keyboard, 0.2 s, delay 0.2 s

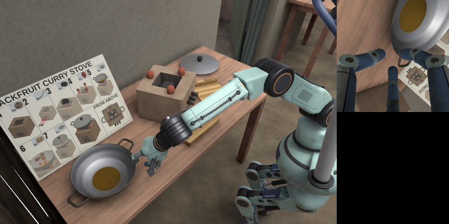R -93 756 569, -46 85 24, -67 -51 54, 29, tips 0 -23 147, 20 11 146, -19 11 146. Base. Camera 899, 0 68 74, 100 0 0

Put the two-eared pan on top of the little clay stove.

> a13 f15 s16 i2 q2
